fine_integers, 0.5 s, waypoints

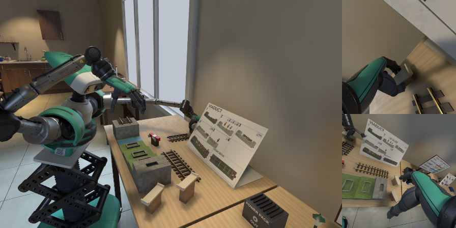R 401 -282 356, 0 0 -100, 100 0 0, 96, tips 15 -12 123, 21 106 124, 4 106 125, -13 107 122, -28 104 102. L 764 224 42, -10 27 -96, -94 -34 0, 31, tips 15 -23 124, 23 -69 125, 6 -69 125, -10 -40 66, -21 -39 59. Base. Camera 526 -975 594, 6 94 -35, 100 -5 2
40061,-28195,35593,-22211,-22211,5,9600,1492,-1201,12307,2112,10563,12425,394,10632,12533,-1256,10667,12163,-2816,10435,10224,76417,22440,4171,-24183,16904,3634,3054,1512,-2337,12417,2336,-6885,12540,600,-6897,12529,-985,-4012,6613,-2148,-3911,5944,0,0,0

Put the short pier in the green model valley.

40059,-28192,35594,-22218,-22210,2,9600,1492,-1200,12307,2112,10562,12425,393,10631,12533,-1256,10666,12164,-2816,10434,10224,76418,22439,4180,-24185,16904,3633,1253,1606,-4141,11935,2289,-5979,12326,602,-6073,12268,-985,-4012,6313,-2048,-3911,5644,0,0,0
